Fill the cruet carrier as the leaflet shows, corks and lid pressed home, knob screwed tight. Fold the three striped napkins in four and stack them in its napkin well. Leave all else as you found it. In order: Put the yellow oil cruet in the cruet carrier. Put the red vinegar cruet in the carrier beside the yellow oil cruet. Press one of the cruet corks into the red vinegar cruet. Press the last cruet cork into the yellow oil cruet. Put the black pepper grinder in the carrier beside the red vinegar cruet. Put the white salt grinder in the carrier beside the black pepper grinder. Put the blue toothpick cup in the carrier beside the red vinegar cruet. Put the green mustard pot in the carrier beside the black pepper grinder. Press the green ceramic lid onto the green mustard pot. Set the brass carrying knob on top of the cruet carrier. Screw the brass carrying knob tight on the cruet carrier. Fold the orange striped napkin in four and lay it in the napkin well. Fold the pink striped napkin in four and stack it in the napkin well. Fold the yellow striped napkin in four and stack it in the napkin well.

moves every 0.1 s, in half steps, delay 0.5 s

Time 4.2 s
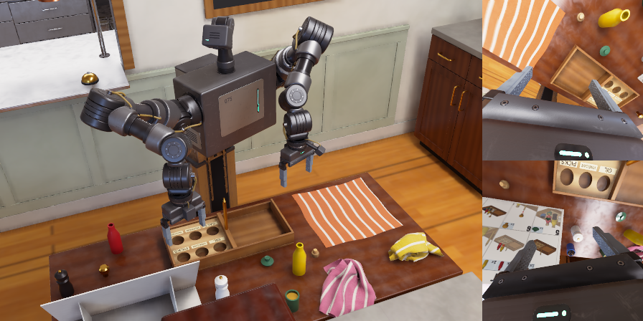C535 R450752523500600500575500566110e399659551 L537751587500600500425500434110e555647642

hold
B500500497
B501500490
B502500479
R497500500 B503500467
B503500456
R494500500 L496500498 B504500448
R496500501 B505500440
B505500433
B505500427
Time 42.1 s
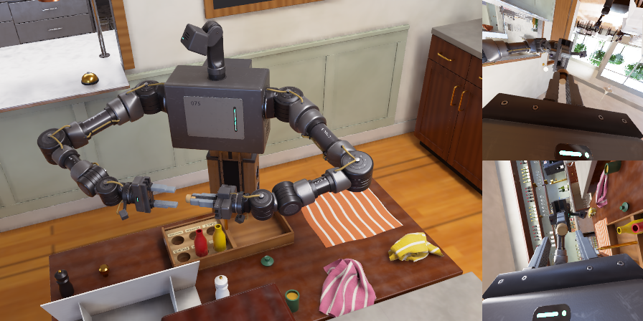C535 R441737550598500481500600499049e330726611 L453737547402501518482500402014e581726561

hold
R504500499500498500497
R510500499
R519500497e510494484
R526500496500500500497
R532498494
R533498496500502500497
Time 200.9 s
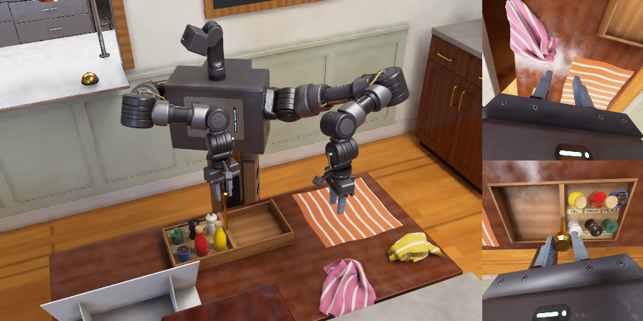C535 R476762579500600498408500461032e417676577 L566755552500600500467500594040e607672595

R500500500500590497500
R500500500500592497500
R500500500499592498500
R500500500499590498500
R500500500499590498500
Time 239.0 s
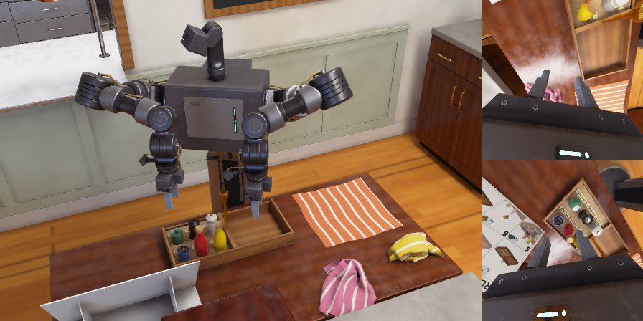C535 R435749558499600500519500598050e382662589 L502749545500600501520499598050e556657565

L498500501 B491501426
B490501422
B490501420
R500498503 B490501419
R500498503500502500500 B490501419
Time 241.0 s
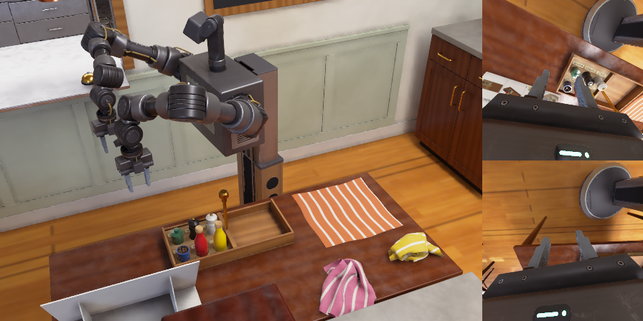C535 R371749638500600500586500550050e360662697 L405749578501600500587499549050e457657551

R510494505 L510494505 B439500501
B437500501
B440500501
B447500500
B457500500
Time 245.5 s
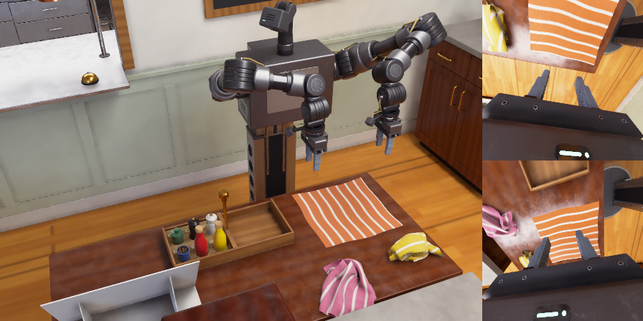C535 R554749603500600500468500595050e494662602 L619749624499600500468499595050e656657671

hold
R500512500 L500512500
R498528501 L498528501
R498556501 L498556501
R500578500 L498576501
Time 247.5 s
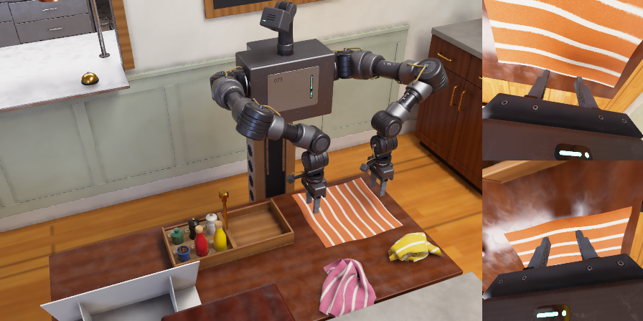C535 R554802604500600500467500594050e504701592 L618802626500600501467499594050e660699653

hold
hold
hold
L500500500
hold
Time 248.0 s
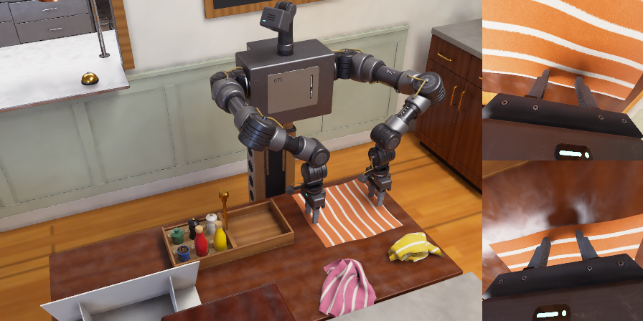C535 R554811604500600500467500594050e505707592 L618811626500600500467500594050e660706652

R498502501 L500502500
R500504500 L500504500
R500506500 L500506500
R500506500 L500506500
R498506501 L500506500
R500508500
hold
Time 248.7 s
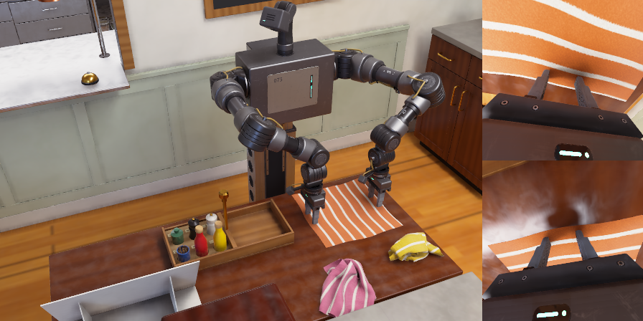C535 R554812604500600500467500594050e505707592 L618812626500600500467500594050e660706652

R500506500 L500504500
hold
hold
R500506500500500500497 L500504500500500500497
hold
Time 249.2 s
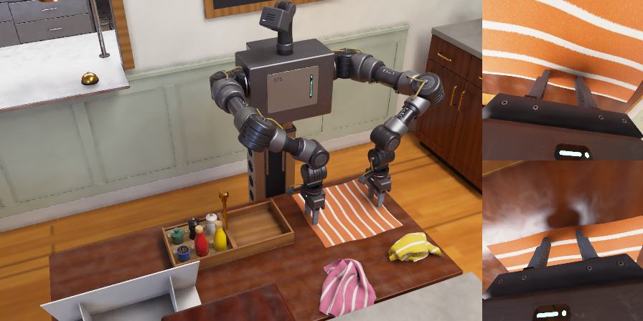C535 R554812604500600500467500594050e506708592 L618812626500600500467500594050e660707652

hold
R499504498500500500497 L500506500500500500497
hold
R499506498500500500497 L500504500500500500497
hold
R500506500500500500497 L500504500500500500497
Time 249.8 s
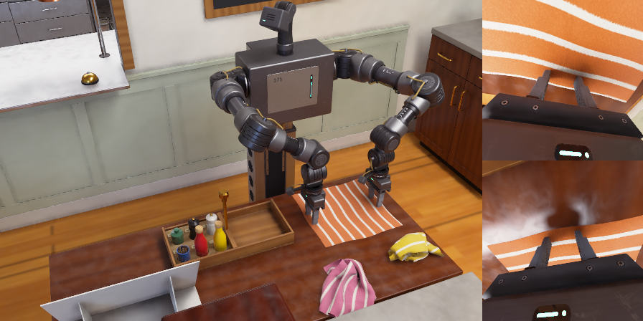C535 R554812604500600500467500594047e506708592 L618812626500600500467500594047e660707652

L500506500
R500506500500500500497 L500506500500500500497
hold
R499504498500500500497 L502504499500500500497
hold
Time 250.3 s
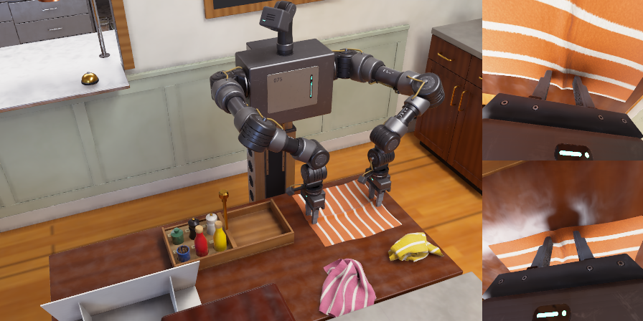C535 R554812604500600500467500594038e506708592 L618812626500600500467500594039e660707652

R500506497500500500497 L502506499500500500497
hold
R500506500500500500497 L500504500500500500497
hold
R500506500500500500497 L500506500500500500497
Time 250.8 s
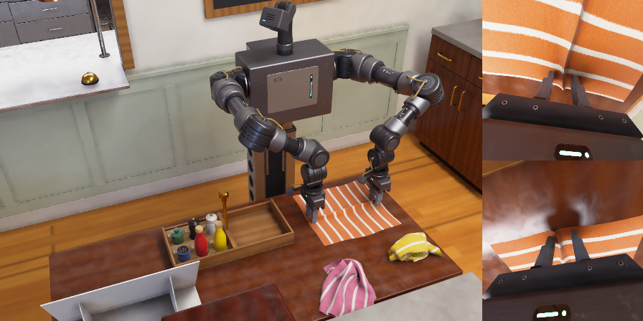C535 R554812604500600500467500594033e505708592 L618812626500600500467500594033e659707652

hold
R500506500500500500497 L500504500500500500497
hold
R500506497500500500497 L502506499501500502497
hold
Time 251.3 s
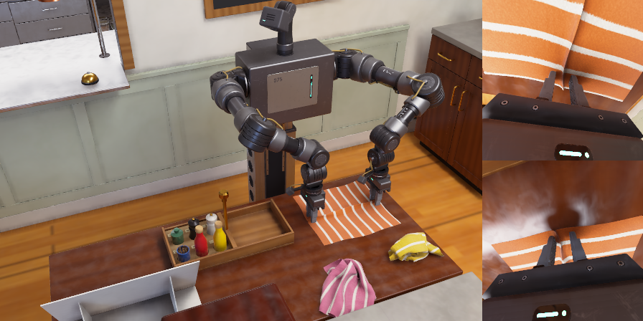C535 R554812604500600500467500594024e506708592 L618812626501600500467500594025e659707652

R499504498500500500497 L502506499500500500497
hold
R500506500500500500497 L501504502500500500497
hold
R500506500500500500497 L501506502500500500497
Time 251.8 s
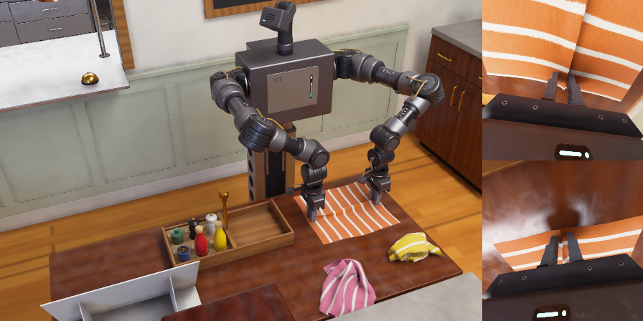C535 R554812604500600500467500594019e506708592 L618812626500600500467500594019e660707652

hold
R499506498500500500497 L501506502500500500497
hold
R499506498500500500497 L501504502501500502497
hold
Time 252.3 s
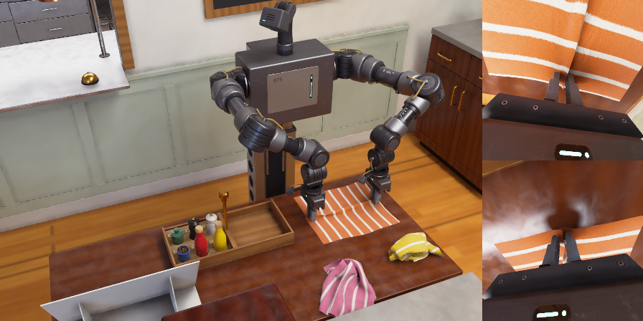C535 R554812604500600500467500594011e506708592 L618812626500600500467500594011e660707652

L503506500
hold
hold
hold
R499498498501500502497 L503498500502500499497
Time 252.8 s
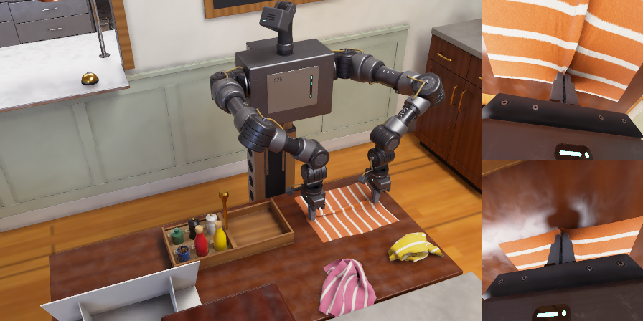C535 R554812604500600500467500594002e505708592 L618812626500600500467500594002e660707652

R499486498 L503486500
R499466498 L500466500
R500448500500500500504 L500448500500500500504
R500436500 L498436501
R500434500 L501434502
R500434497 L502434499
R500434494e488446505 L502434496e498446510
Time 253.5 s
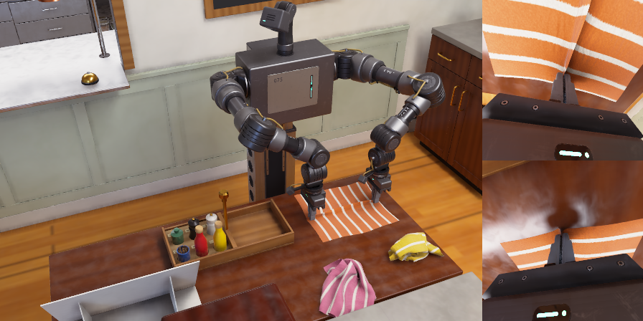C535 R554810604500600500467500594002e505706592 L618810626500600500467500594002e660705653

R500436487e485448504 L499436490502498499500
R499438480e487452506 L499438483
R498442473e484456506 L498442473
R499444464 L501444465
R500446463 L500446460
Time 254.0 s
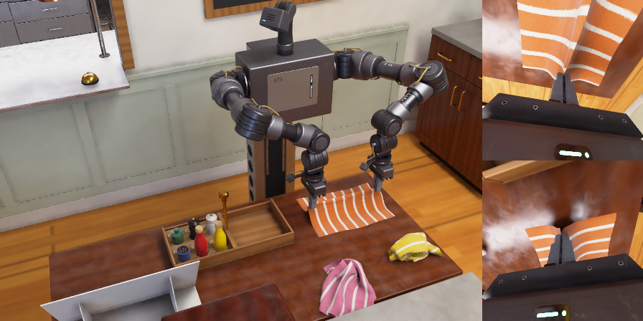C535 R554794603500600500467500594002e502695592 L618794626500600500467500594002e661694656

R500450460 L502448459
R501460455 L501460455
R503472448 L500472448
R505484438 L504484439
R507494434 L507492434
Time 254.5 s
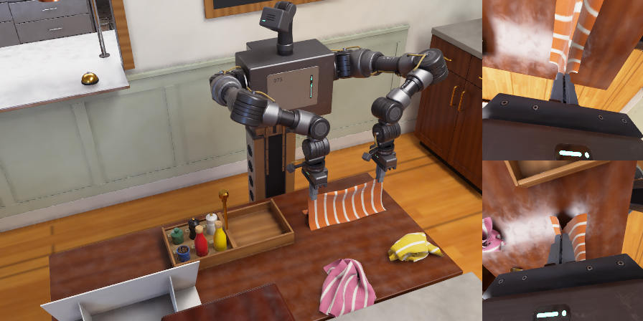C535 R554780597500600500467500594002e499684594 L618780619500600501466499594002e658683656

R506498432 L508498433
R507498434 L507498431
R507498434 L506498432e456502469
R507498434 L505498435
R505496435 L505498435
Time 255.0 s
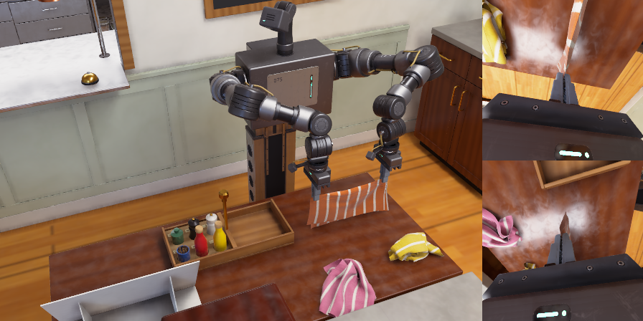C535 R555773584500600500467500594002e499681595 L619773607500600501466499594002e652681652

R506496440 L506498440
R504498452 L505498454
R503500469 L504498468
R501500486
hold
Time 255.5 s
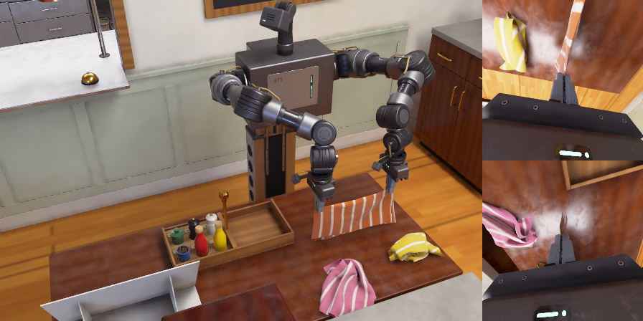C535 R556773568500600500467500594002e504684596 L620773590500600501466499594002e641682644

R500498500
L500500500
hold
hold
hold
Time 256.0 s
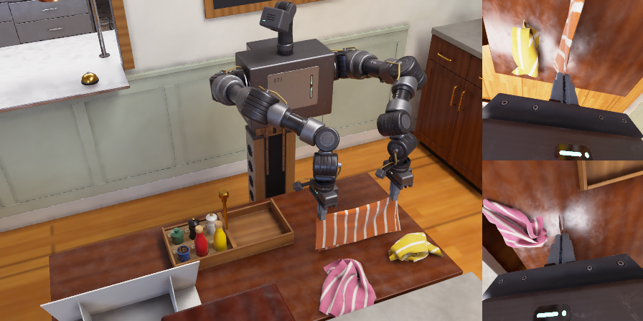C535 R556773561500600500467500594002e508685597 L621773583500600501466499594002e635684641

hold
hold
hold
hold
hold
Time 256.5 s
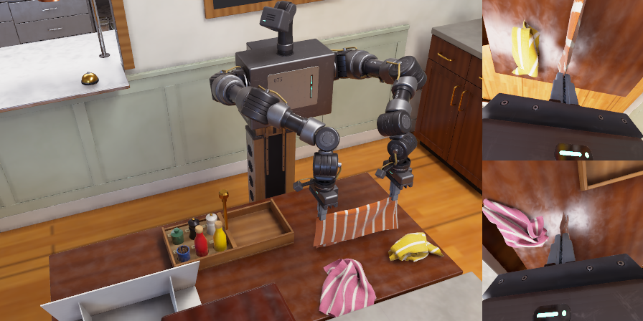C535 R556773560500600500467500594002e508685597 L621773583500600501466500594002e635684641

hold
hold
hold
hold
hold
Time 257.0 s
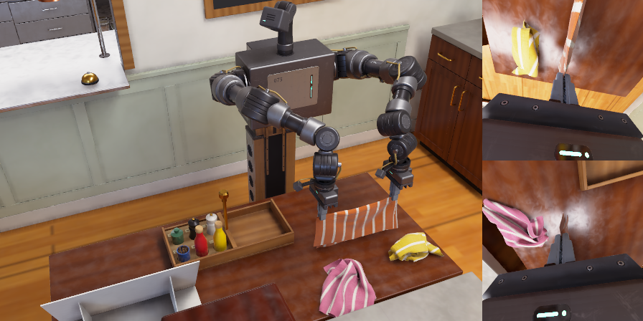C535 R557773561500600500467500594002e508685597 L621773583500600501466500594002e635684641

hold
hold
hold
hold
hold
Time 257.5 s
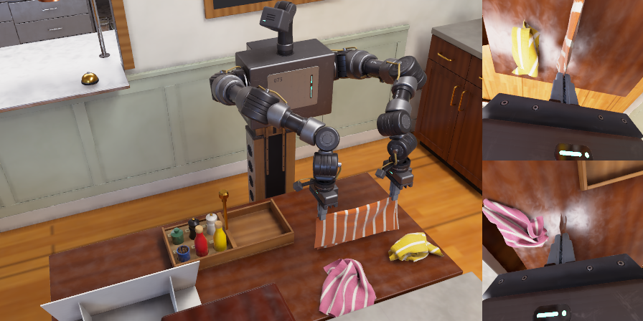C535 R557773561500600500467500594002e508685597 L621773583500600501466500594002e635684641

hold
hold
R498506504 L498504504497500500500
R498512507499500498500 L498512507
R496524514496500498500e479504491 L496524514496500498500
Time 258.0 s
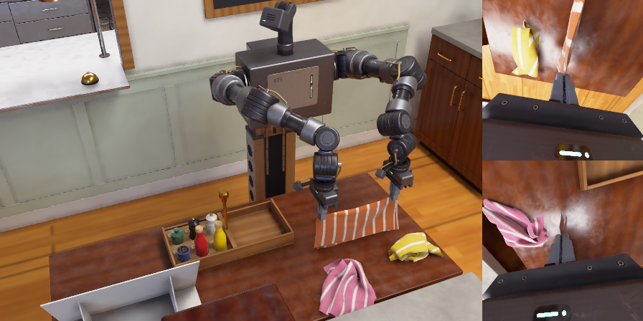C535 R557773561500600500467500594002e508685597 L621773583500600501466500594002e635684641

R494532518492500496500e472502489 L493532516493502498500
R491538523492500496500 L490536522492502496500
R489536528492500496500 L489536528490500498500
R487534532492500496500 L489534533492500496500
R487532534492500496500 L487534534492500496500
R487532534492500496500 L487532534492500496500
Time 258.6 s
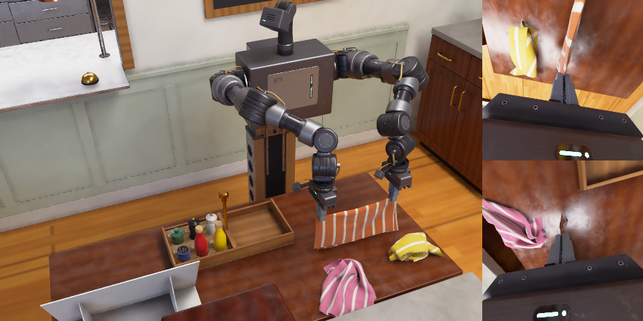C535 R556777563501600497467503594002e505686595 L620777585501600498466503594002e638686642

R487530534495500497500 L486532536493500498500
R487532534495500497500 L487530534493500498500e518510509
R486532536493500498500 L487532537493500498500e514508507
R486532536492500496500 L489530536492500496500e512512505
R486530536492500496500 L487532537490500498500e515520505
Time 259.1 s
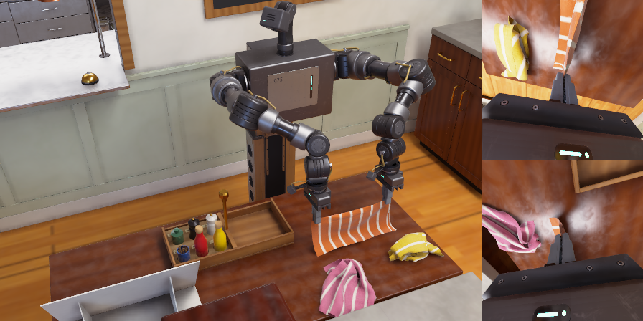C535 R553785570503599490467510594002e498689592 L617785593504599491467510594002e646690645

R487530537492500496500 L487530534490500498500e510522502
R487532534492500496500 L487532534492500496500e510518502
R487532534492500496500 L487532534492500496500
R487532534492500496500 L486530536493500498500
R486530536492500499500 L486530536493500498500
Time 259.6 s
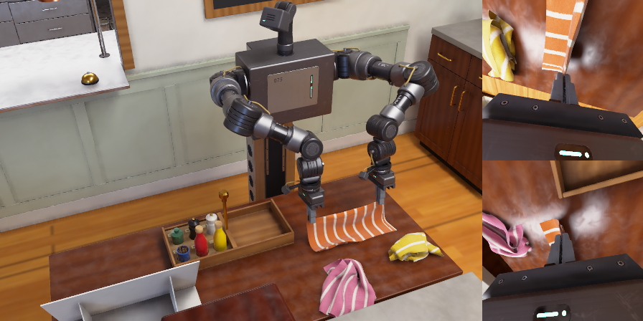C535 R550793578506599484467517593002e494692591 L614793601506598484467517593002e650693646

R487532537492500499500 L487532537492500496500
R487530534492500496500 L489532536492500496500
R489530536492500496500 L487530537492500496500
R486528536492500496500 L486526536493500498500
R486524539493500498500e521518503 L484524537493500498500
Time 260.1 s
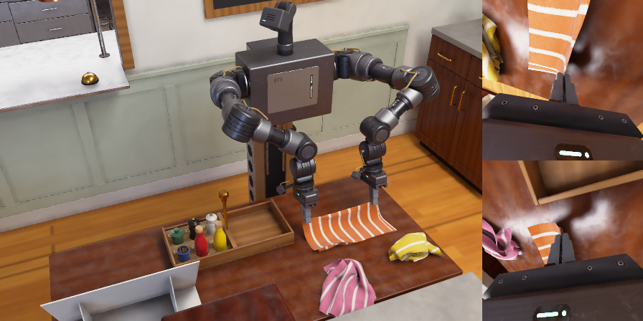C535 R547800587508597477468524592002e493697590 L611800609508597477467524591002e651698646

R485520541495500497500e522512505 L487522540495500497500
R487516540496500498500e525514505 L487516540495500497500
R489512530496500498500 L487512532496500498500
R491506521 L491506521
R495504510
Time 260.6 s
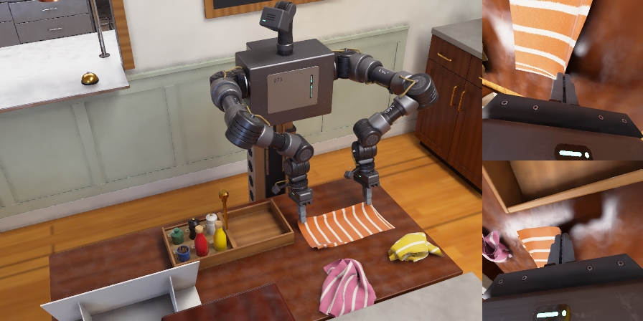C535 R544807596510595471468531590002e496703590 L608807618510595471468531589002e650704645

R498502504
hold
hold
R500500500500500500522 L500500500500500500522
hold
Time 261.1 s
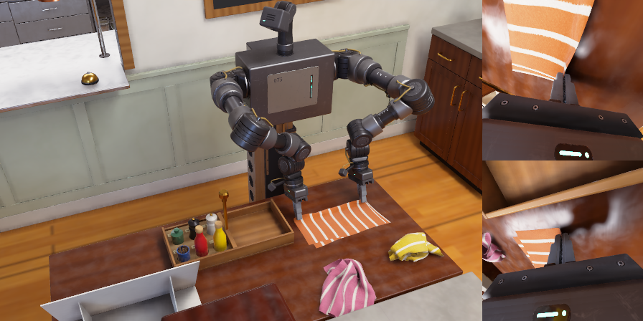C535 R542810602512594468469534589002e500706591 L606810625512594468468534588002e647707643

hold
hold
hold
hold
hold
hold
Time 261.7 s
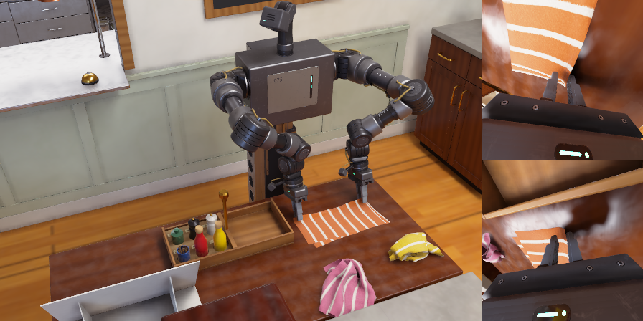C535 R542810602512594468469534589024e500706591 L606810625512594468468534589024e647707643

R498498504 L498500504
R495498510 L498498510
R494494518 L494494518e488490492
R491492523 L491490523
R491484526501500502500 L489484525
R491476521504500502500 L491476521504500502500
R496458511510500505500 L496458511511500504500
R502446499515500505500 L500446500515500505500
R507440484518500506500 L505442485518500506500
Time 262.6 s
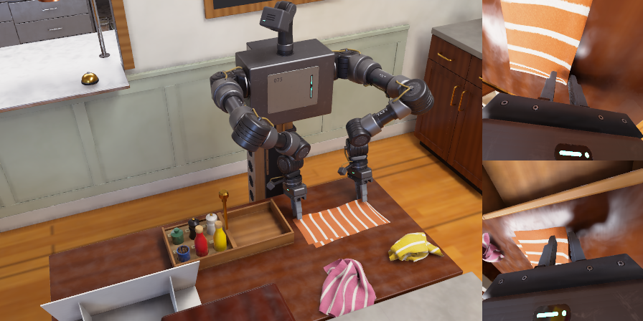C535 R541809605512594468469534589024e501705591 L605809628512594468468534588024e645706642

R509444471518500506500 L509444471518500506500
R513450460518500506500e464454501 L515450459519500507500
R518454453519500507500 L518454450516500507500
R521456448519500507500 L520456449516500507500
R521458448516500507500 L520458449516500507500
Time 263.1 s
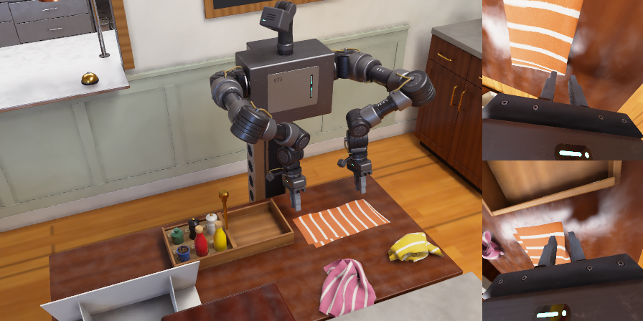C535 R540799607508597477468525591024e497696591 L604799629509597476467525591024e647696644

R518458450515500505500 L517458449518500506500e493470504
R515462453515500505500 L517462452515500505500e486474499
R511470464511500504500 L513470463511500504500
R509478474508500504500 L509478477508500504500
L505488490
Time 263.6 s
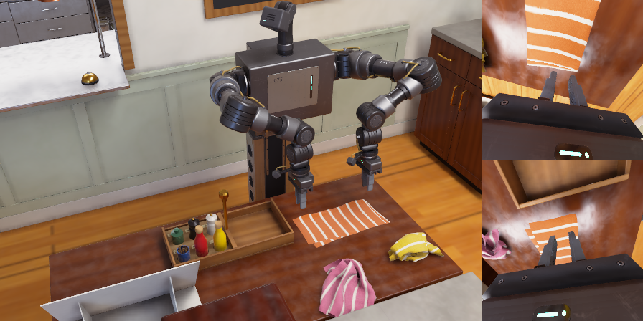C535 R544788595503600491467509594024e491687591 L608788618504600491466510594024e652688649

L502496496
L500500500
hold
R500500500
R500506497
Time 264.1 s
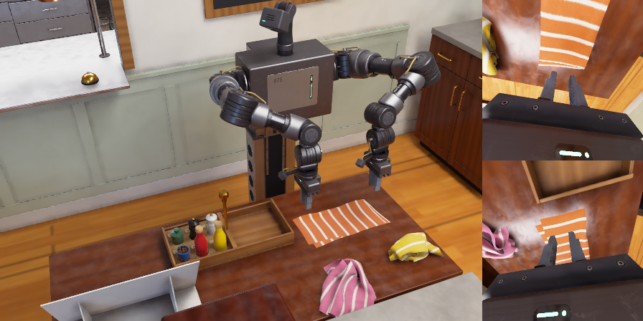C535 R547781588500600501467499594024e492684592 L611781610500600500466500594024e650684649

R499516490
R499536477
R499558464
R499576456
R498584452e520558493
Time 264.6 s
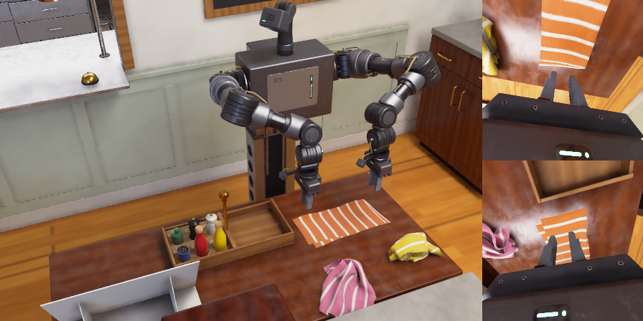C535 R547782587500600500466500594024e492684592 L611781610500600500466500594024e649684649

R498580457
R498570470
R499560483
R499550493
R502538499
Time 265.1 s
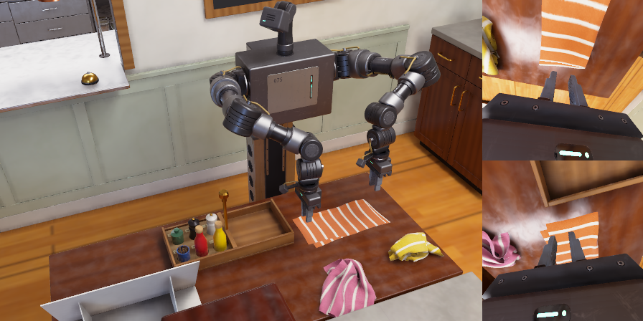C535 R547796579500600501467499594024e495695591 L611781610500600500466500594024e649684649

R501526502
R501516502
hold
hold
hold
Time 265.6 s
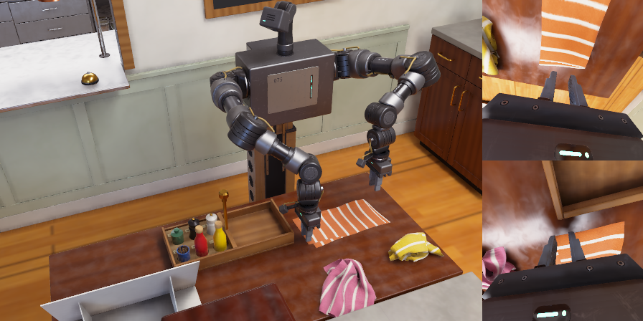C535 R546810575500600501467499594024e498705590 L611781610500600500466500594024e649684649

hold
R500500500
R500502500
R500504500
R500506500
R500506500
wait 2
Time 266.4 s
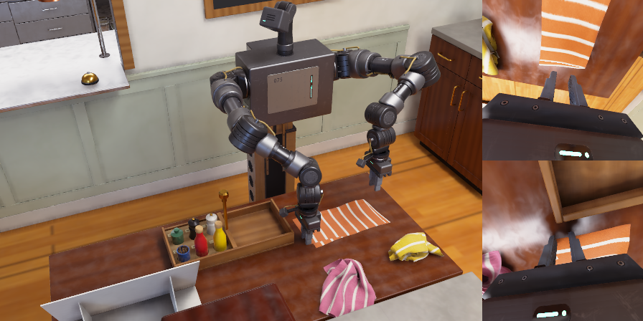C535 R547812575500600500467500594024e498707590 L611781610500600500466500594024e649684649

R500506500500500500497
hold
hold
R500504500500500500497
hold
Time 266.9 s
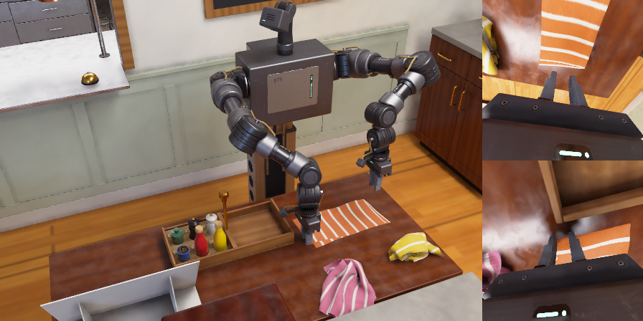C535 R547812575500600500467500594024e498707590 L611781610500600500466500594024e649684649

R499504498500500500497
hold
R498504501500500500497
hold
R498506501500500500497
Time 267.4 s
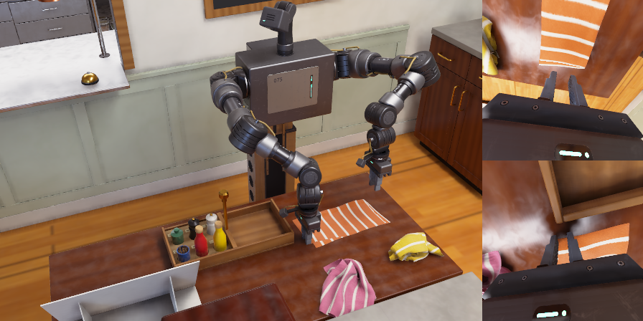C535 R547812575500600500467500594018e498707590 L611781610500600500466500594024e649684649

hold
R500504500500500500497
hold
R500504500501500502497
hold
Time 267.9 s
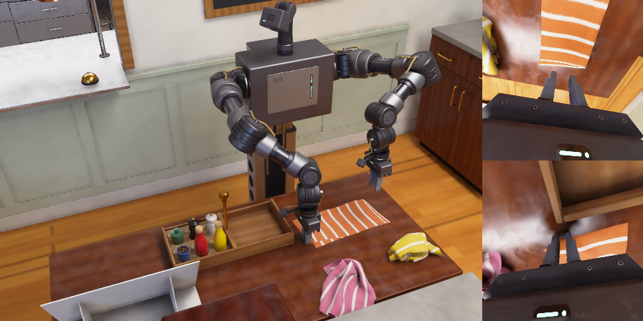C535 R547812575500600500467500594010e498707590 L611781610500600500466500594024e649684649

R498506501
hold
hold
R499504498
R502504496
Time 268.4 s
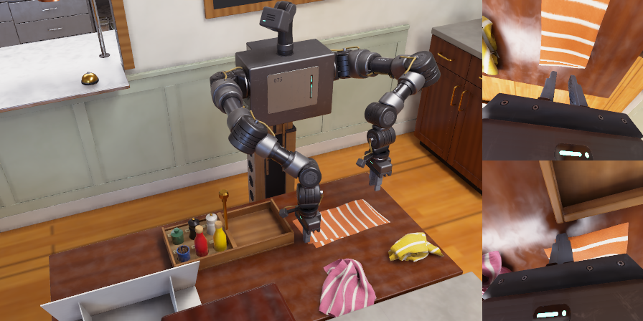C535 R547812575500600501467499594000e498707590 L611781610500600500466500594024e649684649

R504504492
R507504489
R507504486
R507504486
R507504486
R508504488
R508504488
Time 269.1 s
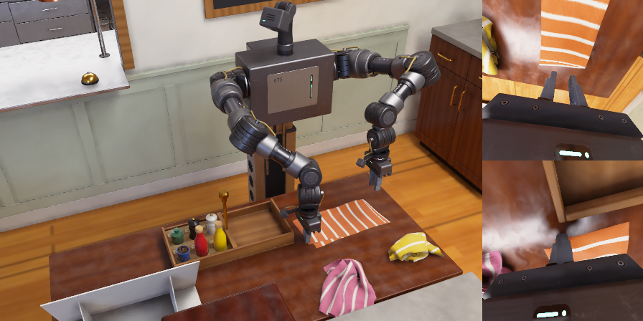C535 R547812574500600501467499594000e499708590 L611781610500600500466500594024e649684649

R507504489
R504504492
R502504496
hold
hold
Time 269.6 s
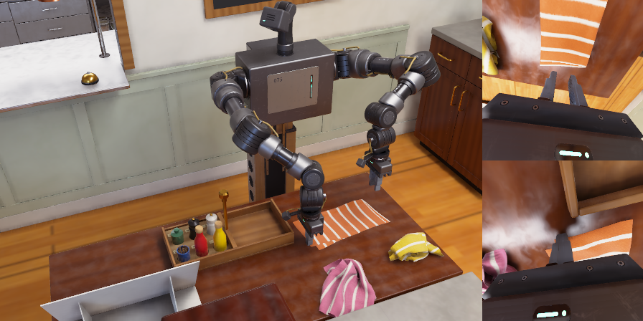C535 R549812571500600501467499594000e502709591 L611781610500600500466500594024e649684649

R500496500498500501540 L499502496500504500526
R500486500498500501540 L498504491500508500500
R500468500500500500540 L493506485500516500500
R498454501500500500540 L489506478501522502500
R498448504500494500534 L485508473501526502500
R498456513498488501500 L487508472500528503500
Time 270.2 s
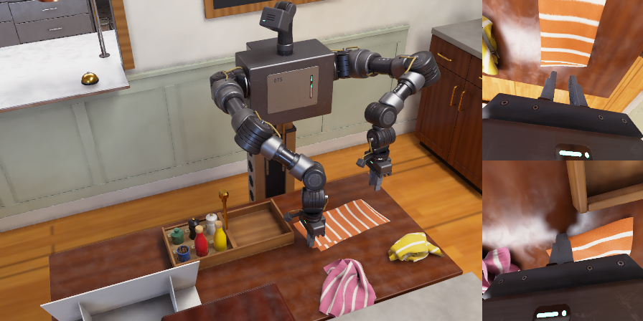C535 R550812570500600501467499594000e503709591 L611781610500600500466500594024e649684649

R498470523497478503500 L485510473498528501500
R500482531497470503500 L488510473498530501500
R500488534497464503500 L488508473500528500500
R498490538497462503500e504474505 L487508472501528502500
R498490538495460504500e505470506 L485508470500528503500
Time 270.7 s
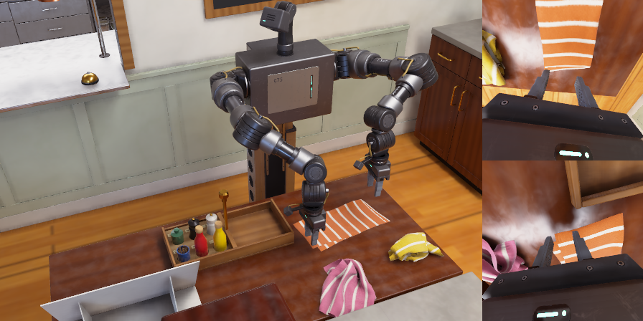C535 R550803570500600500464500593050e501702591 L609783606500600501482499598050e645685646

R498490538495460504500e509470508 L487510472500530503500
R500490537495462504500e508478506 L488510473498530501500
R500490537497462503500e505478506 L487508472498528501500
R500490537497462503500 L487508472498528501500
R497490537495462504500 L487508472501528502500
